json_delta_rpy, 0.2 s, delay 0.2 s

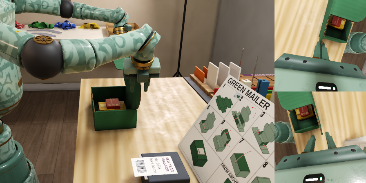R 572 -190 197, 6 47 -88, 100 -5 4, 35. L 570 173 183, 5 -46 -89, -100 -8 -2, 2. Base. Camera 390 -1024 542, 19 90 -39, 98 -19 4

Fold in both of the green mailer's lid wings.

{"right": {"position": {"x": -0.3, "y": 0.7, "z": -1.3}, "grip": 0.00}, "left": {"grip": 0.00}}
